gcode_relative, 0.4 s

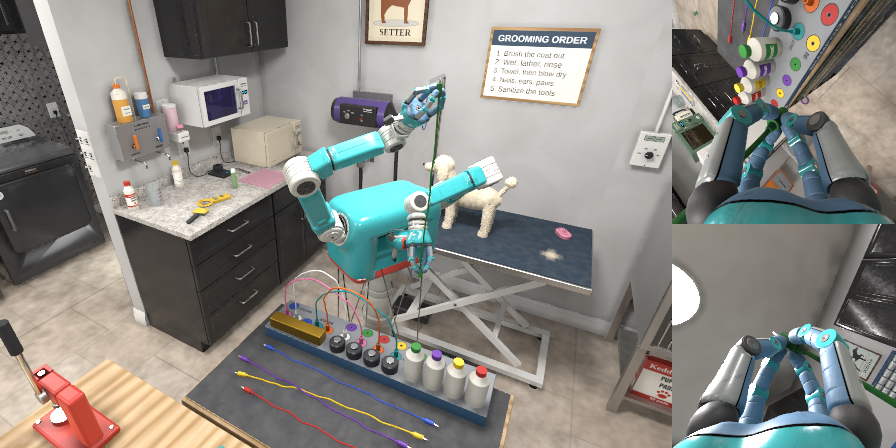R 368 -138 1735, 67 8 74, 44 76 -48, 7, tips 0 -6 122, 16 0 123, 0 15 122, -5 0 123. L 379 -130 1189, 53 -28 -80, -83 -35 -43, 4, tips 0 5 121, 16 0 122, 0 -13 121, -4 0 123. Base. Camera 1139 -866 1923, -76 43 -48, 50 87 -1

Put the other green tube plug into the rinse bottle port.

T1 G91 G1 X-0.5 Y-1.4 Z0.0 A0.0 B-0.1 C-0.5 S0.0
T2 G91 G1 X-0.5 Y-0.4 Z0.2 A0.0 B0.0 C0.0 S0.0
M100 (base) -52.4 9.8 -8.9
